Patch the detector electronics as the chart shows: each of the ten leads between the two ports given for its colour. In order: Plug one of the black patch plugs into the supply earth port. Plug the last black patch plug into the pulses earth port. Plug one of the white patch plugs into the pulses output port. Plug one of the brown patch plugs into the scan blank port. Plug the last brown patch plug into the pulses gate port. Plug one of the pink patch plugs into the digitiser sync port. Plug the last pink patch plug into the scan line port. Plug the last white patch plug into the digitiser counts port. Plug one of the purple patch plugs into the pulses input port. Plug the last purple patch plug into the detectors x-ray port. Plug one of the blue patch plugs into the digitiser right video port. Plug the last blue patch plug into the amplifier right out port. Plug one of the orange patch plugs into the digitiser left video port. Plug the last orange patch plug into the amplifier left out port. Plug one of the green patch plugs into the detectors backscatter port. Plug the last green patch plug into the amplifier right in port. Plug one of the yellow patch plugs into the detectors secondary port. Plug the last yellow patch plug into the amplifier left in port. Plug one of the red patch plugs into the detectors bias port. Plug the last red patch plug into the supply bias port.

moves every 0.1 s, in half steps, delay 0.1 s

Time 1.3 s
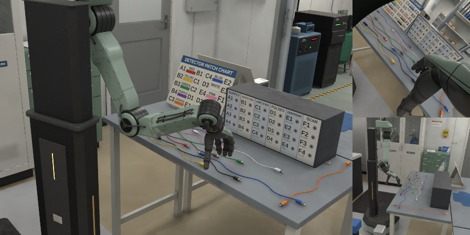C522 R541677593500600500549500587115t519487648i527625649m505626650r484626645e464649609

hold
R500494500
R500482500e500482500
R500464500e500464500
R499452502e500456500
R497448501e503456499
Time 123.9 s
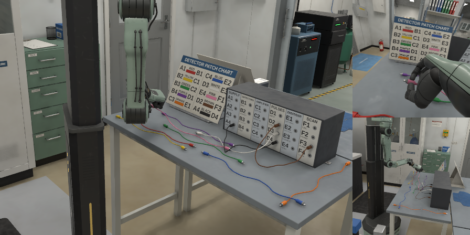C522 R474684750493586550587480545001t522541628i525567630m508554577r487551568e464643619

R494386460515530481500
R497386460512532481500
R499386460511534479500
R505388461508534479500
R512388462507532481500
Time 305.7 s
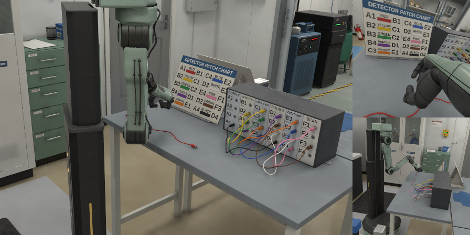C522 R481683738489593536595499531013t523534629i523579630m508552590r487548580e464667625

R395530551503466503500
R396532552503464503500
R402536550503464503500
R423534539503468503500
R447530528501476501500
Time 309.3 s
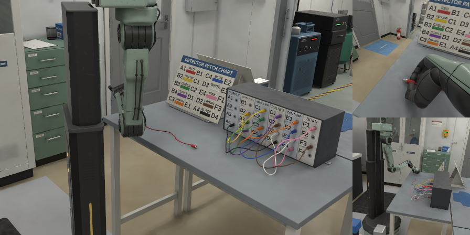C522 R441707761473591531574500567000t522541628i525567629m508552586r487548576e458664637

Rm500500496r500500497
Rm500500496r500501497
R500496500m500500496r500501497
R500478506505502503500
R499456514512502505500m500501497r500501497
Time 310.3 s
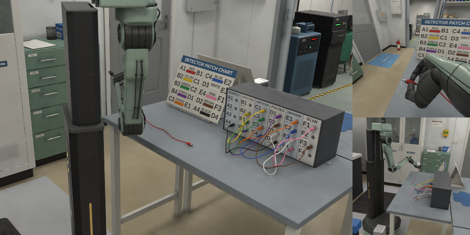C522 R441681770470582549578491562000t522541628i525567630m508554576r486551568e458664639

R511386530522508504500
R515384526521508503500
R521384524521508503500
R526386520520508501500
R530384516520508501500
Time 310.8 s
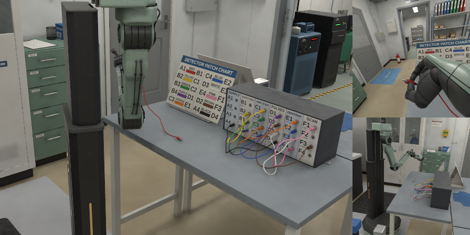C522 R446649778472569567583482553000t522541628i525567630m508554575r486552568e456661648

R535386509520510501500
R541388504518512500500
R548390497516512499500
R554394492516514499500
R563400484514516498500
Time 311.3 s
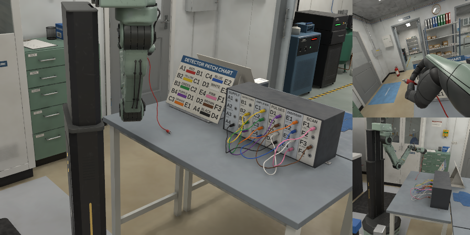C522 R458617780479556580588474541000t522541628i525567630m508554575r486552568e456656658

R569406479511518498500
R578416471507522499500
R586426464504524499500
R590438457503526497500
R596450452501528499500
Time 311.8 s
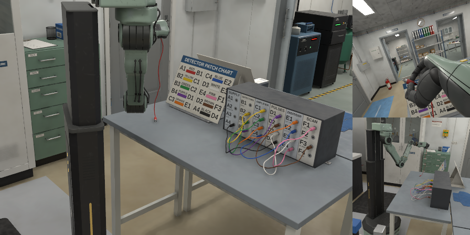C522 R480592773497550587593470521000t522541628i525567631m508554575r486552568e459650669

R599466446499528501500
R600478443494530502500
R601490442491532502500
R600504441490534504500
R598516439488534505500
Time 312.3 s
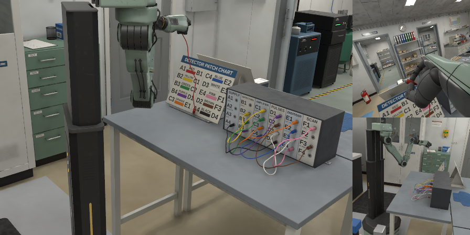C522 R509586757519553583596472495000t522541628i525567631m508554575r486552568e467646674

R598524439490534506500
R596534439488534508500
R593542442487534509500
R588550443487534512500
R587558441488532513500
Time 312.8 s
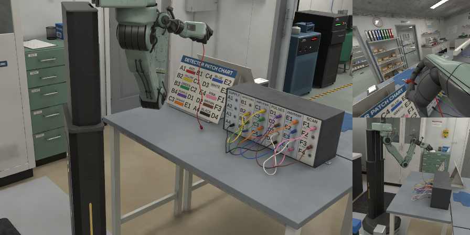C522 R536595740538563567592478468000t522541628i525567631m508554575r486552568e477646673

R583564442488532513500
R581566444486532515500
R577570445488530516500
R573576446489528518500
R568582447489528518500
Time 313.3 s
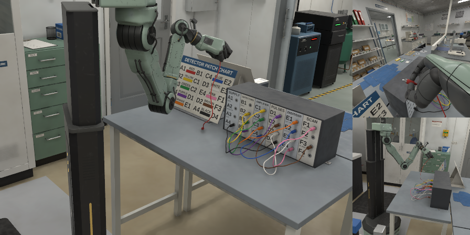C522 R559614723545576548582486444000t522541628i525567631m508554575r486552568e487649667

R565584447491528516500
R561588448492526518500
R555592448493522519500
R551596449493520519500
R544598450493518519500
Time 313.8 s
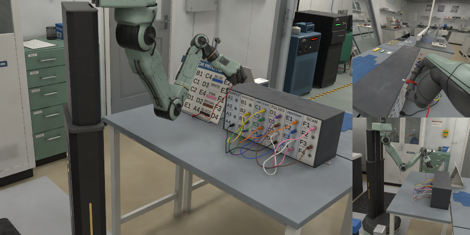C522 R576639708540586531568495427000t522541628i525567631m508554575r486552568e494652658

R535596455493514517500
R528588462496512514500
R517568474498506510500
R509546486498502504500
R506522498
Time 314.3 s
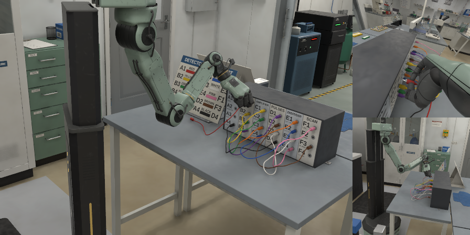C522 R584663698531592524561500420000t522541628i525567631m508554575r486552568e497655650

hold
hold
hold
hold
hold
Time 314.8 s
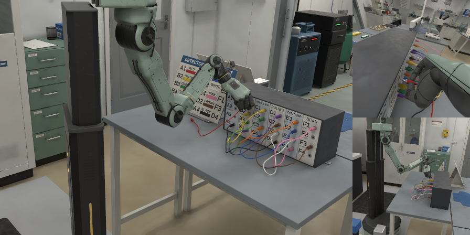C522 R584665698531592523560500420000t522541628i525567631m508554575r486552568e497655649

hold
hold
hold
hold
hold
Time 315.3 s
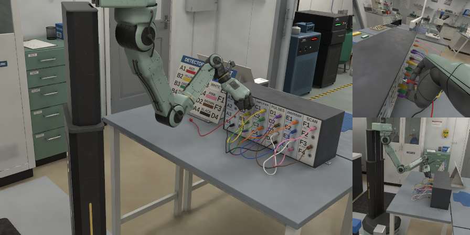C522 R584664698531592523560500420000t522541628i525567631m508554575r486552568e497655649

hold
hold
hold
hold
hold
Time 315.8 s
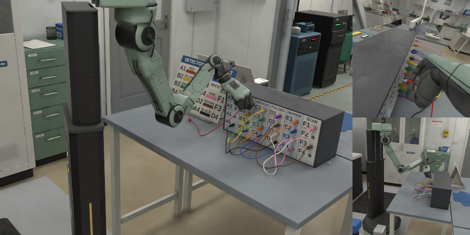C522 R584664698531592523560500420000t522541628i525567631m508554575r486552568e497655649

hold
R505498503499498501500t502509496i502491496m500500501
R508498506497498503500t502514493i503487492
R508498506t502515492i503486491
R508498506t502517492i502485491
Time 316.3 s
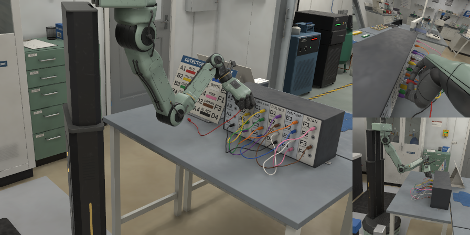C522 R585664699529593522561500421000t523541628i528567631m508554576r486552568e498654650

R507498505
R504500504m500500499
R504500504
hold
R505498503
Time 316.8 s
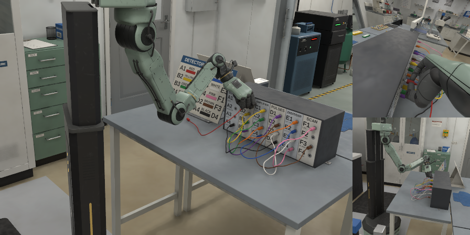C522 R587664700529593522561500421000t522542628i524567631m508554575r486552568e499653651

R507498505
R505500506
R505500506
R508498506
R509498508
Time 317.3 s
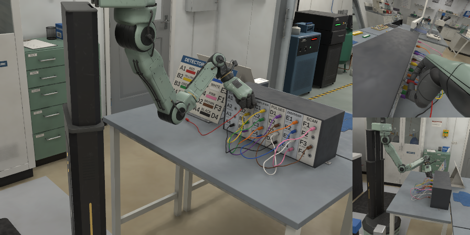C522 R587664700529593522561500421000t521542628i524567631m508554575r486552568e499653652

R509500510
R509500510
R512500511
R515500514
R513500515
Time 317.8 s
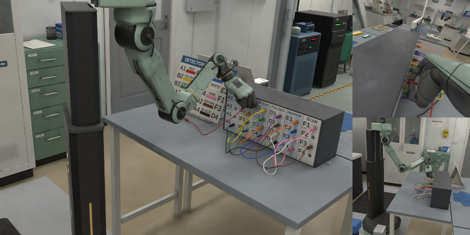C522 R588664701530593522561500421000t520542628i524567631m508554575r486552568e500652653

R512500513
hold
hold
hold
hold
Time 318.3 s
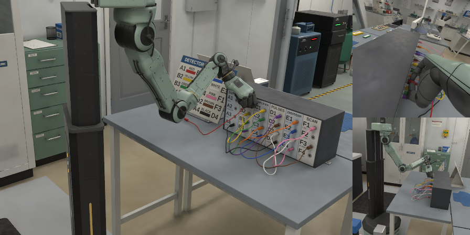C522 R589664702530593522561500421000t520542628i524567631m508554575r486552568e501652653

hold
R509500510
hold
hold
hold
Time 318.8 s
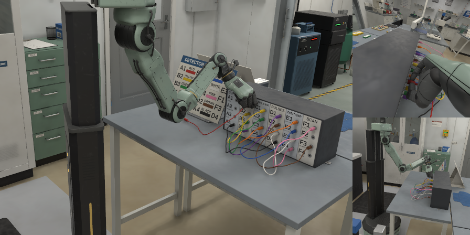C522 R589664702530593522561500421000t520542628i524567631m508554575r486552568e501652653

hold
hold
hold
hold
hold
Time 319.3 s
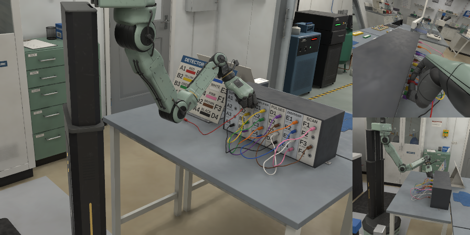C522 R589664702530593522561500421000t520542628i524567631m508554575r486552568e501652653

hold
hold
hold
hold
hold
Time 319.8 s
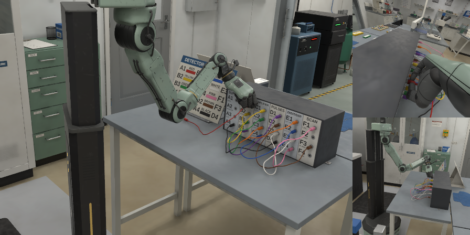C522 R589664702530593522561500421000t520542628i524567631m508554575r486552568e501652653

hold
hold
hold
hold
hold
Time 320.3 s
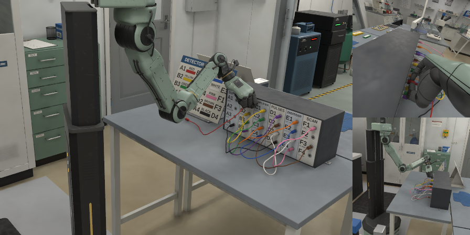C522 R589664702530593522561500421000t520542628i524567631m508554575r486552568e501652653

hold
hold
hold
hold
hold
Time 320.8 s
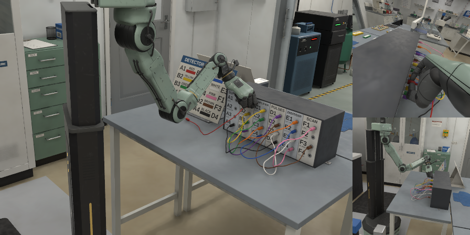C522 R589664702530593522561500421000t520542628i524567631m508554575r486552568e501652653

hold
hold
hold
hold
hold
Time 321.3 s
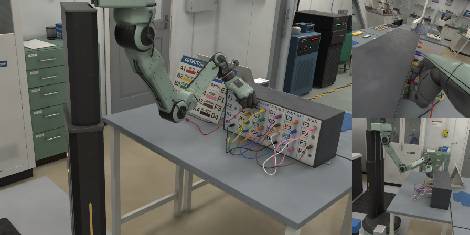C522 R589664702530593522561500421000t520542628i524567631m508554575r486552568e501652653

hold
hold
hold
hold
hold
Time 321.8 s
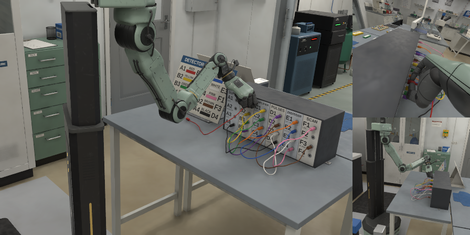C522 R589664702530593522561500421000t520542628i524567631m508554575r486552568e501652653

hold
hold
hold
hold
hold
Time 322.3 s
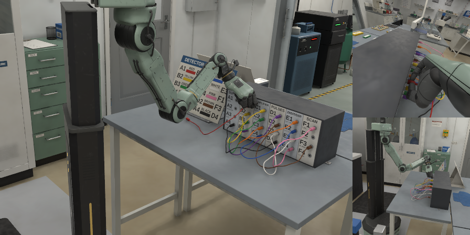C522 R589664702530593522561500421000t520542628i524567631m508554575r486552568e501652653

hold
hold
hold
hold
hold
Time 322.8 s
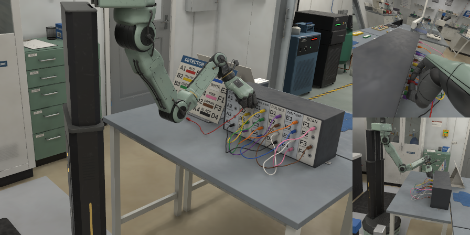C522 R589664702530593522561500421000t520542628i524567631m508554575r486552568e501652653

hold
hold
hold
hold
hold
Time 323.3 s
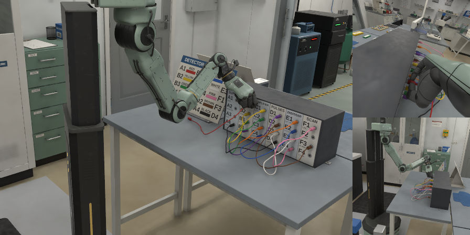C522 R589664702530593522561500421000t520542628i524567631m508554575r486552568e501652653

hold
hold
hold
hold
hold
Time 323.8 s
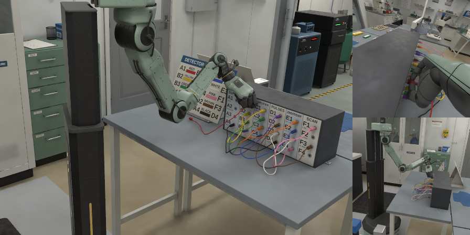C522 R589664702530593522561500421000t520542628i524567631m508554575r486552568e501652653

hold
hold
hold
hold
hold
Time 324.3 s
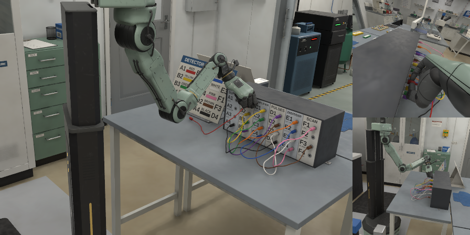C522 R589664702530593522561500421000t520542628i524567631m508554575r486552568e501652653

hold
hold
hold
hold
hold
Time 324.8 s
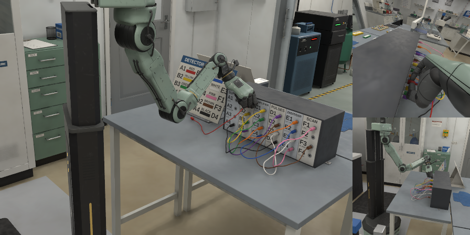C522 R589664702530593522561500421000t520542628i524567631m508554575r486552568e501652653

hold
hold
hold
hold
hold
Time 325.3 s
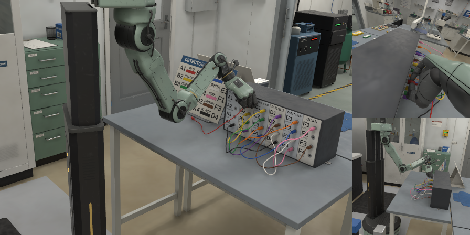C522 R589664702530593522561500421000t520542628i524567631m508554575r486552568e501652653

hold
hold
hold
hold
hold
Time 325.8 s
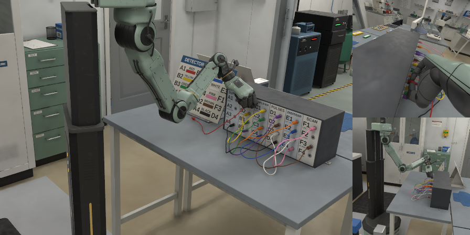C522 R589664702530593522561500421000t520542628i524567631m508554575r486552568e501652653

hold
hold
hold
hold
hold
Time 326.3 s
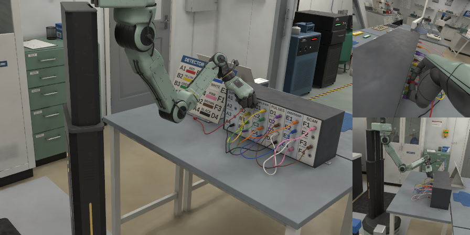C522 R589664702530593522561500421000t520542628i524567631m508554575r486552568e501652653

hold
hold
hold
hold
hold
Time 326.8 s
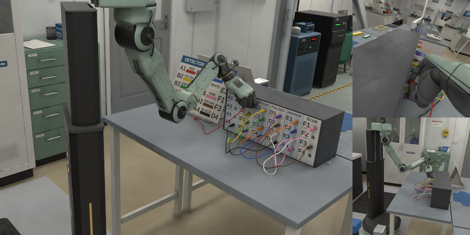C522 R589664702530593522561500421000t520542628i524567631m508554575r486552568e501652653

hold
hold
hold
hold
hold
